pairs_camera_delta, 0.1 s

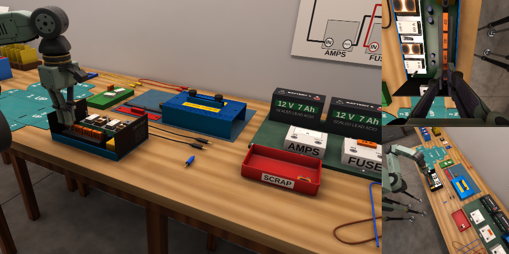R -334 -27 778, -3 89 45, -44 39 -81, 8. Base. Camera 1209, 3 -89 -45

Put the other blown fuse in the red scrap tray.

position x=+0 y=-5 z=-2 rotation rx=-0.1 ry=+0.0 rz=+0.0 grip=-8 | base forward=+0 left=+0 turn_left=+0.0
